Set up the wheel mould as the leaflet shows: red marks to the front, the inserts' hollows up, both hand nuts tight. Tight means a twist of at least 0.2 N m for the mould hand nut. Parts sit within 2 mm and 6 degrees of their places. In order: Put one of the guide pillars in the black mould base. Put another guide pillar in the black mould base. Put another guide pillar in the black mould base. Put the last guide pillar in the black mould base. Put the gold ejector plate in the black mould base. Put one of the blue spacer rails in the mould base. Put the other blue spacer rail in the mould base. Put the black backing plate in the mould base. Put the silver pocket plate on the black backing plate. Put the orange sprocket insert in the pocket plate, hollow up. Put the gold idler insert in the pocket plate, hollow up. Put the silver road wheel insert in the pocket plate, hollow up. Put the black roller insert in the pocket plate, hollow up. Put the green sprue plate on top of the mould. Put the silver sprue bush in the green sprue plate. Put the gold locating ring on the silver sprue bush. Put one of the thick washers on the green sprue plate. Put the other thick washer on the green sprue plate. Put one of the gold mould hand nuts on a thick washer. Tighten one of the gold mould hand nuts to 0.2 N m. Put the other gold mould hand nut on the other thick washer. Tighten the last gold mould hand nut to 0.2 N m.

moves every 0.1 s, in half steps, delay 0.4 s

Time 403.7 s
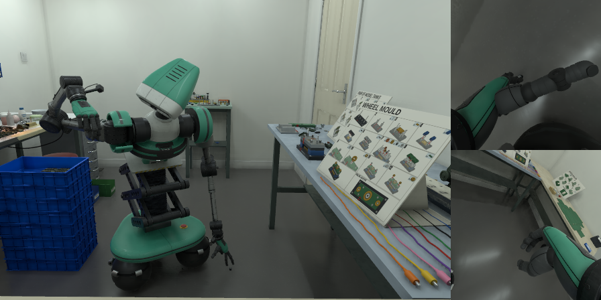C516 R378568523500600500573500432024t515527625i523566626m506567625r490540566l479539559e307565587 L494777633455588513412454511096t623496533i523377615m504347602r490462559l479462554e482645660

L499506503i500497498
L497512503
L498514501
L503516501i500499499
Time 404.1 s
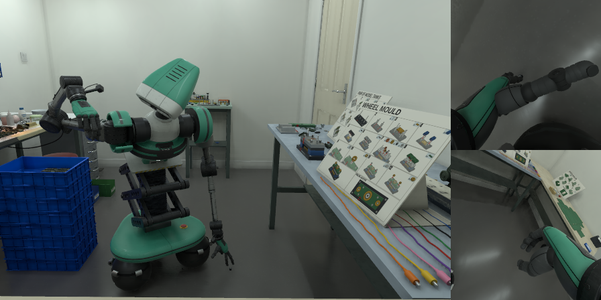C516 R378568523500600500573500432024t515527625i523566626m506567625r490540566l479539559e307565587 L494777633455588513412454511096t623496533i523377616m504347602r490462559l479462554e482645660

L501516502
L499516498i500499499
L500514500i500496498
L500512500
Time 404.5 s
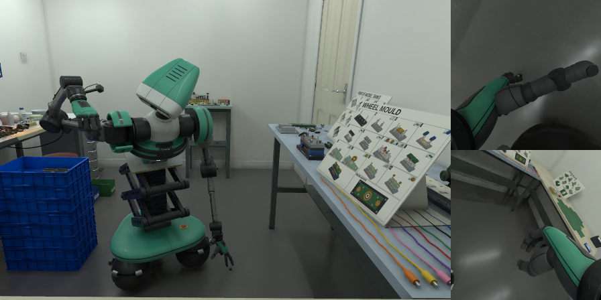C516 R378568523500600500573500432024t515527625i523566626m506567625r490540566l479539559e307565587 L494780634455588513412454511096t623496533i523375615m504347602r490462559l479462554e482647655

L500508500i500497498
L499506498
L500504500
L497502499
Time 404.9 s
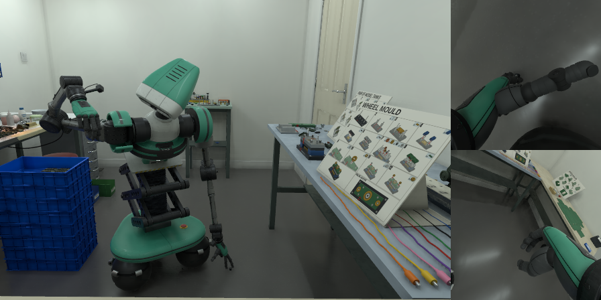C516 R378568523500600500573500432024t515527625i523566626m506567625r490540566l479539559e307565587 L494784634455588513412454511096t623496533i523376615m504347602r490462559l479462554e482648648

hold
hold
hold
hold
